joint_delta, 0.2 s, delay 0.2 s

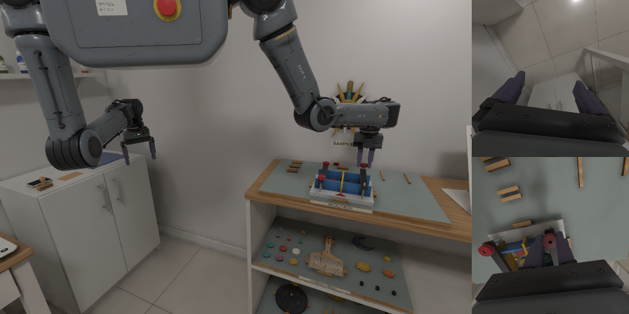R joints 8 24 74 65 -71 -91 -152, 238 -694 110, 0 0 -100, -54 -84 0, 25. L joints -11 -4 -2 115 -16 -104 46, 359 200 148, 0 0 -100, -50 87 0, 94. Torso joints 616. Base. Camera -567 -134 456, 94 -6 -33, -8 -100 -4

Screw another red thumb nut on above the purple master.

R482506478489519531501475 B500500500
